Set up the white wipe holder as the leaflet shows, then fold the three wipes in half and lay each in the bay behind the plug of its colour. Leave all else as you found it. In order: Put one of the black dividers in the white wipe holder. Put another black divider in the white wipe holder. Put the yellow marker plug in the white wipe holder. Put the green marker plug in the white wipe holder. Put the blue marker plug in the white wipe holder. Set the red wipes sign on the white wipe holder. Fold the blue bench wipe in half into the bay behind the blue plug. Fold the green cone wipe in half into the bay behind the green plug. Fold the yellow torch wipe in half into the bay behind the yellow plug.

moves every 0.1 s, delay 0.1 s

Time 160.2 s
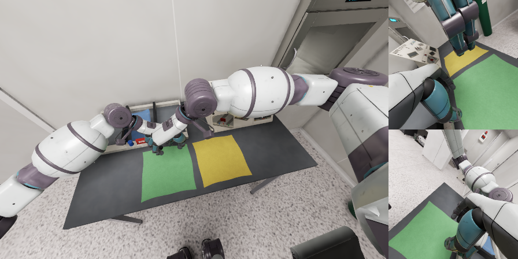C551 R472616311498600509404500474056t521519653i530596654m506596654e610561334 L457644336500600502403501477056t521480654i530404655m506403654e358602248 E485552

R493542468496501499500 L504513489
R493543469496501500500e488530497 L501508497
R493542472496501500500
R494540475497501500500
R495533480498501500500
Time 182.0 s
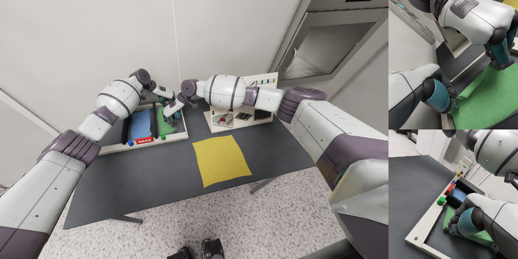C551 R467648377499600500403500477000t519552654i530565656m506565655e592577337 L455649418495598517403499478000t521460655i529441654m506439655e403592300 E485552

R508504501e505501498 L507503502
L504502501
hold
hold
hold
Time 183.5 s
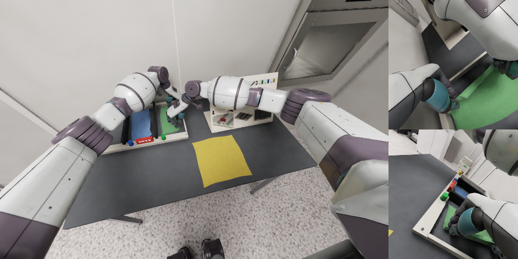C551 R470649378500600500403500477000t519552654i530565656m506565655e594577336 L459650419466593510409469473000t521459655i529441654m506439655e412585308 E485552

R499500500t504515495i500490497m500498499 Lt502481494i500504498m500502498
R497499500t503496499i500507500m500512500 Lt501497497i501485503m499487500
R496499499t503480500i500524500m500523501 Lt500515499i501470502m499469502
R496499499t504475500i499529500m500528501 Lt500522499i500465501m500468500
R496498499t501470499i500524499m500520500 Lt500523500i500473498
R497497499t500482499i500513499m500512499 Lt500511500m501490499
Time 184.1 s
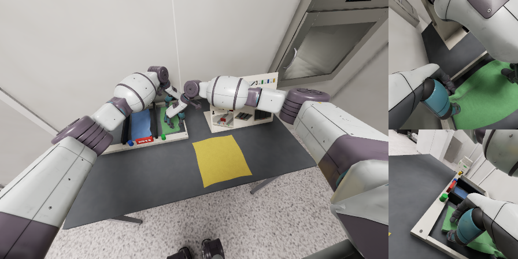C551 R469649378500600500403500477042t522528654i530591656m506592655e593577337 L458650419466593510409469473047t521477654i530409655m506411654e412584308 E485552

R497495499 Lm500491500
R497493499t500498500 Lt500501500m500491501
R498489500 L502500500m500491501
R499486500 L500500499m500490501
R501483501 L499500499m500490501
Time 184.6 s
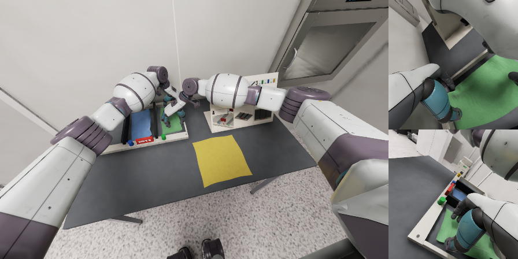C551 R468644377500600500403500477056t521520653i530596655m506597654e593575338 L458650419466593510409469473055t521480653i530404655m506406654e411585307 E485552

R504482502 L499500499m500491501
R509478502499500500500e509487501 L500499499m500492501
R513472502e511483501 L500498499e497496501
R514461504499499499500e511480501 L499495499
R513452504e509477502 L498491499
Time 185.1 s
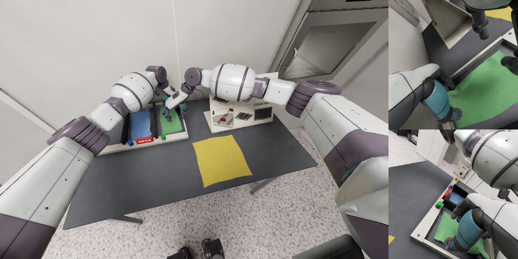C551 R472630378500600499403500476056t521520653i530596655m506597654e597568338 L456649419466593510409469473059t521480653i530404655m506398655e409583307 E485552

R515448504498499498500e509476502 L497489499m500501500
R516449503497499498500e508476502 L498486500m500505500
R518450503497498498500e508476501 L501484501m500506500
R520449503498498498500e509476500 L505483500
R522450502498498498500e510478499 L514485494
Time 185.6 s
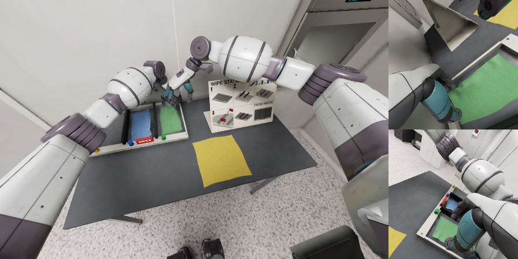C551 R482602380503600497404502473056t521520653i530596655m506597654e603555339 L457642419466594510409469473057t521481653i530404655m506403655e407580308 E485552

R524452500497498498500e509480499 L523490485500501499500
R526452498497499498500e511478497 L528497474501502497500
R527453495497499498500e514478495 L529505466501502496500
R530458490497499498500e518482492 L529510461500501495500
R534465484497499499500e524487487 L531511460500501494500
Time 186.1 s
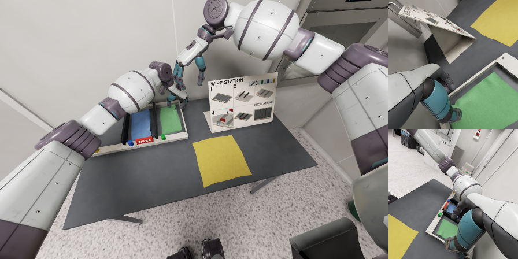C551 R497577377506600493404504471056t521520653i530596655m506597654e611544336 L472641404471595512407475475057t521481653i530404655m506403655e401587302 E485552

R538475475497499500500e533492480 L531507461499500494500
R539487467497500501500e539497474 L532504460498500494500
R537501461497500502500e542503469 L532501460498500494500
R534508458498501502500e542504466 L532498462498500493500
R531513456e540503464 L532501463496500493500
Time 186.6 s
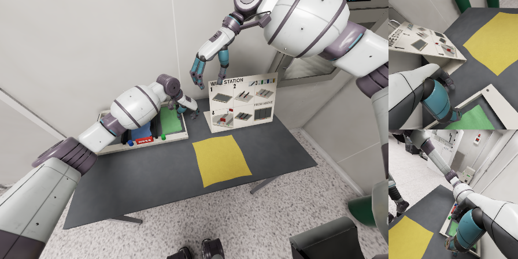C551 R516571359504599490404500471056t521520653i530596655m506597654e631543321 L489642383482598511404485476057t521481653i530404655m506403655e397597294 E485552

R530513456e537502463 L533504464496500494500
R529514457499501499500e535499462 L535503466496501494500
R527520457500501498500 L536507465496502495500
R522528460 L537505467497501495500
R516536464501500499500 L538501469497500495500
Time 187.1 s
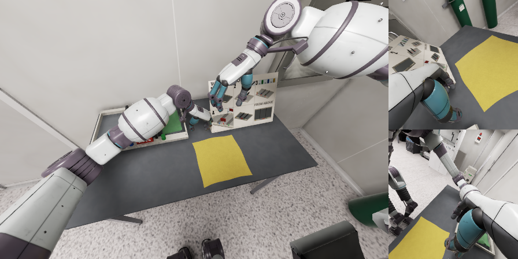C551 R531581336505599491404502472056t521520653i530596655m506597654e650543300 L509644363492600505403494478057t521481653i530404655m506403655e401606289 E485552

R511544469501501499500 L537501469497500495500
R507546473502501500500 L534501472498500495500
R505548475502501501500 L527504478499499496500
R504549476 L520507484500499497500
R502549478501501501500 L511507491
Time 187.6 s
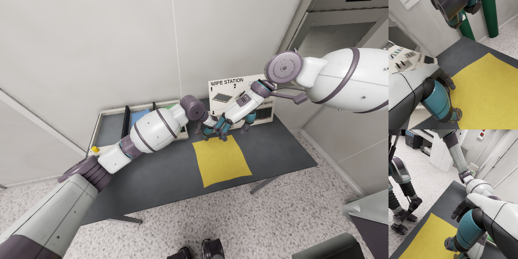C551 R535606321505600493404503474056t521520653i530596655m506597654e658546287 L526646350500600502403500477057t521481653i530404655m506403655e407614287 E485552

R502550479502501502500 L504505497
R501550480502501502500e507502488 L500503500
R501550480502501502500
R501548482502501502500
R501546484502501502500
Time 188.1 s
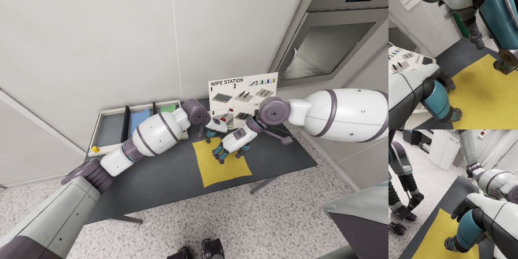C551 R535633311502600496403501476056t521520653i530596655m506597654e660549282 L527648349500600502403501477057t521481653i530404655m506403655e408615286 E485552

R501537488
R500528492
R500517497
R500509498
hold
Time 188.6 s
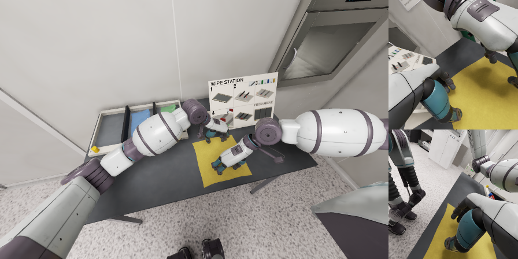C551 R535647307501600497403500477056t521520653i530596655m506597654e659553282 L527648349500600502403501477057t521481653i530404655m506403655e408615286 E485552

hold
hold
R499508503501500500500 L502509502
R499516505 L503518504499501500500
R500517504 L503519504
R500512502 L502514503
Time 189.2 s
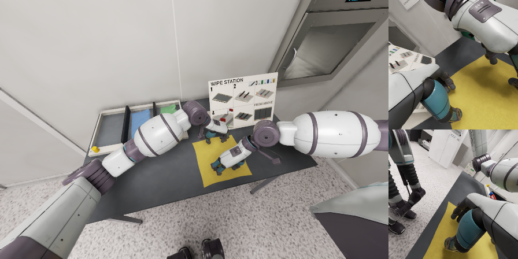C551 R535651308501600498403500477056t521520653i530596655m506597654e658555284 L528652350500600501403500478057t521481653i530404655m506403655e409616285 E485552

R500508500 L501510500
R500506500 L500507499
R500504500 L500504500
R500503500 L500503500
hold
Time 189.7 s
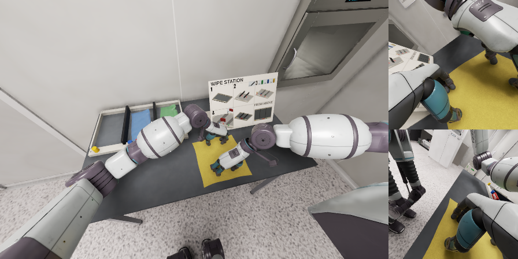C551 R535655309500600498403500477056t521520653i530596655m506596654e658557285 L528656350500600501403500478057t521481653i530404655m506403655e410617285 E485552

hold
Rt500505500i500496500m500497500 Lt500497500i500504500m500504500
R502502501t500506500i500495500m500495500 L501503501t500495500i500505500m500506500
R503502501t500506500 L502503501
R504503501t500505500i500499500m500495501 L503503501t500499500i500506500m500506500
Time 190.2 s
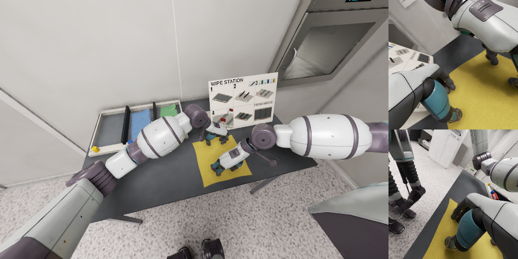C551 R536655309500600498403500477050t521524654i530596655m506592654e658556285 L529656351500600501403500478054t521481654i530406655m506408655e410617285 E485552

R504503501500500500500t500505500m500496501 L503503501i500506500m500506500
R504503501t500505500m500495500 L503503501i500506500m500506500
R504503501t500505500m500494500 L502503501i500506500m500506500
R504503501t500505500 L502503501i500506500m500506500
R503502501t500505500m500494500 L502503501i500507500m500506500
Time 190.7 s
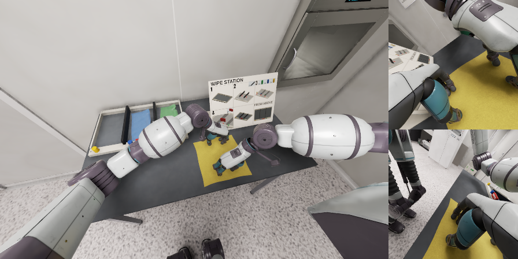C551 R537655309500600498403499477041t521530654i530596655m506586655e659556284 L530656351500600501403501478047t521482654i530412655m506417655e411617285 E485552

R503503501t500505500m500494500 L502503501i500507500m500506500
R504503501t500506499m500493499 L502504501i500508500m500506500
R504503501m500493499 L502504501i500508499m500506499
R504503501t500505500m500493499 L501504501i500503499m500506499
R503502502m500494500 L501504501m500506500
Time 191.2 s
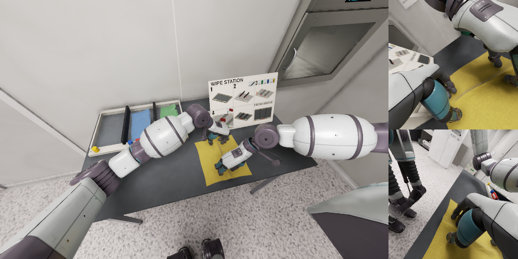C551 R538655309500600498403499477032t521535653i530596655m506580655e659555283 L531656351501600501403501478039t521481654i529418655m506426654e413618286 E485552

R503502502m500494500 L501504501m500505500
R503503501t500504500m500494500 L502503501m500505500
R503503501t500505500m500493500 L503503501m500505500
R504503501m500498499 L503503501m500505500
R505503502t500505500 L503503502m500505500
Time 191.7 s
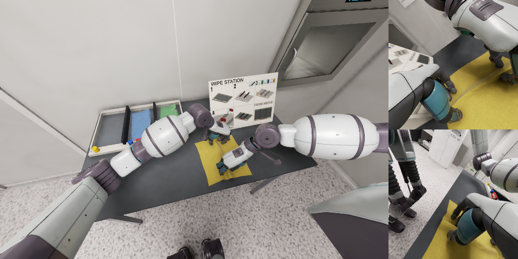C551 R539655310499600498403499476024t522541654i530595655m505576656e660554282 L533656351500600501403500478036t521483654i529420654m506434655e414617287 E485552

R505503502t500505500 L503503502m500506500
R504503501t500504500 L504503501t500488499i500501500m500501499
R504503501t500503500 L504503501t501481498i500505499m500502498
R504503501t500503500 L503503501t501475497i500509498m500503498
Rt500503500 L503503501t501477496i500510497m500504498
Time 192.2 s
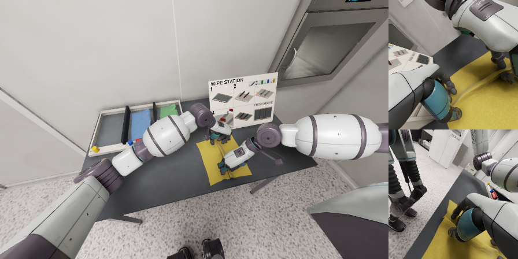C551 R541655310500600498403499477017t522548653i530596655m505576655e660554281 L534656352499600501403500478021t521474653i529425653m506439653e415617287 E485552

R504503501t500503500 L504503501t501482497i500508498m501505499
R504503502t500503500 L504502501t501489498i500506499m501504499
R504503502t500503500 L503502501i500504500
R504503501i500499500 L503502501t500494499i500504500
R504502501t499503501 L503503501t500493499i500504500
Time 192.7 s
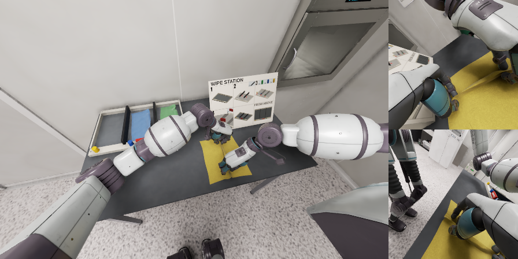C551 R542655310499600498403499477013t522553653i530597655m505576655e661553280 L535657352500600501403500478000t522459651i529435652m507443652e416617288 E485552

R504503501t500504498i500494499m501497499 L504503501t500492498
R504503502t501509496i500490498m501495498 L504503501t500491498i500504499
R504503502t501513494i500488498m501493498 L504503501t500490498
R504502501 L504503501
R504502501 L504504501i500503499
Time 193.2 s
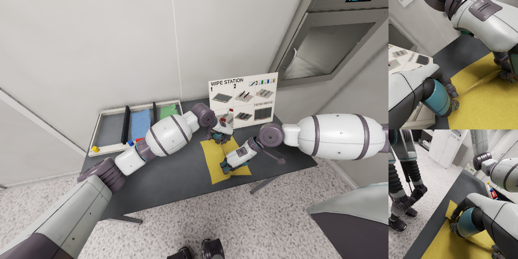C551 R544655311500600498403499477000t523563650i530586653m506573654e661552279 L536657352500600501403500478000t522458652i530437652m507442653e418617288 E485552

Ri500497500m500494498 L503504501i500504499m500503499
Rt500506498
L502504501t501489497
Ri500497499
hold
R502501501 L502503501
R502500501i500498500 L502501501t500490497m500502499
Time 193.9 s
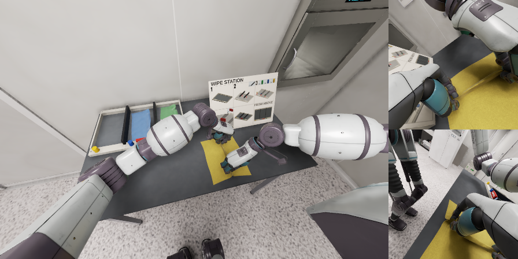C551 R544655311500600498403499477000t524564650i530585653m506573654e661552279 L537657353500600501403500478000t522459652i530439652m506443653e418617288 E485552

R501497500t499505498 L501497500
R501493500t499504498 L500491500
R500487500 L500485500
R500482500 L500481500
R500480500 L500480500
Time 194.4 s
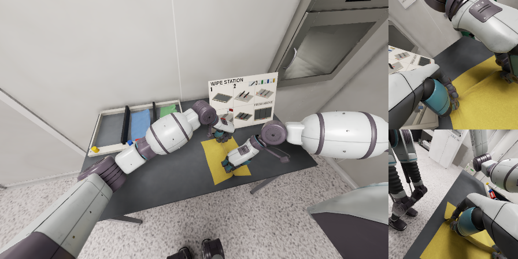C551 R544650311500600498403500477000t524564650i530584653m506572654e662550277 L537651352500600501403500478000t523458652i530438652m506443653e418616289 E485552

R499482500 L500481500
R500487499 L500486499i500502500
R500492500 L500492500t500492498
R500496500 L500497500t500492498i500503499
R500499500499500500500 L500499500t500492498
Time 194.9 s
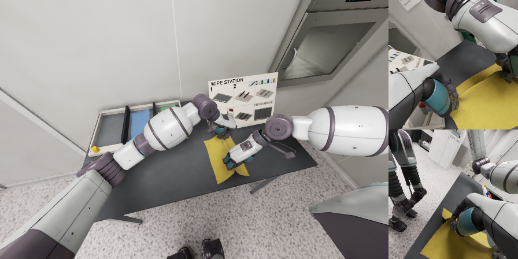C551 R544643311500600498403500477000t524564650i530584653m506572654e663547276 L537644352500600501403501478000t523457652i530437653m506443653e417613291 E485552

hold
hold
hold
R500494501501500499500 L497493501
R499486501 L493485501501500500500
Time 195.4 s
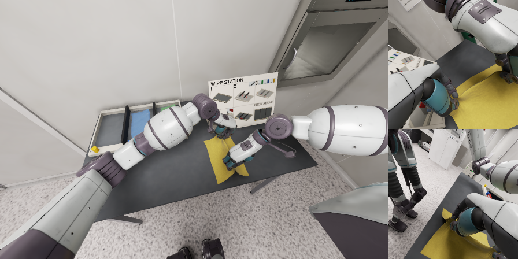C551 R544642311500600498403500477000t524564650i530584653m506572654e663547275 L537643352500600501403500478000t523457652i530437653m506442653e417613291 E485552

R493477502501500500500 L488476503
R486472504501501501500 L484471504
R479468508 L478467507500500501500
R473468511501500500500 L472468510
R468471514 L468472513501500500500
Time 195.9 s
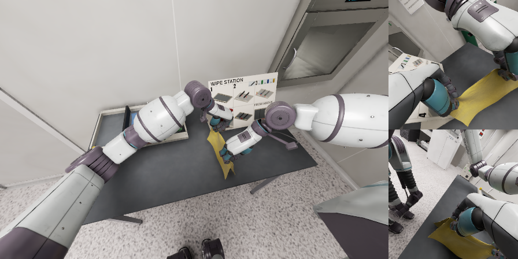C551 R536627314500600500403500477000t524564650i530584653m506572654e661548280 L526627356499600503403500477000t523457652i530437653m506442653e409606295 E485552

R465475515 L465475515502500500500
R464477516e479511537 L463477516
R463478516 L463477516501500501500
R462479516 L462480515502500501500
R461483515 L461483515502500501500
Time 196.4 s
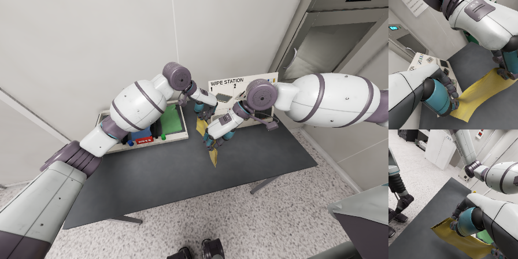C551 R516614322501600500403501477000t524564650i530584653m506572654e649554300 L506614364499600507403500477000t523457652i530437653m506442653e397598294 E485552

R459489515 L459489514
R457494513e465510537 L456494513501500501500e475490490
R456498512e463509536 L455499511e474492487
R456499512e462510533 L456499511501500500500e476493487
R456501511e461511531 L456500511501500500500
